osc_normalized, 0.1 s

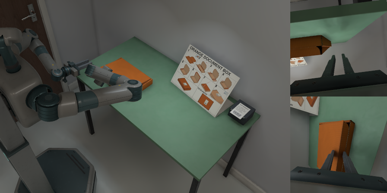R 613 -35 880, 64 0 -77, -77 1 -64, 36. L 589 222 905, 98 1 -17, -1 100 -3, 27. Base. Camera -210 -1143 2223, 48 48 -74, 71 -70 1

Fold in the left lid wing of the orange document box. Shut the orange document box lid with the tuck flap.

[0.013, 0.002, 0.019, -0.005, 0.005, 0.000, 0.60, 0.000, 0.000, 0.000, 0.000, 0.000, 0.000, 0.57, 0.000, 0.000, 0.000]
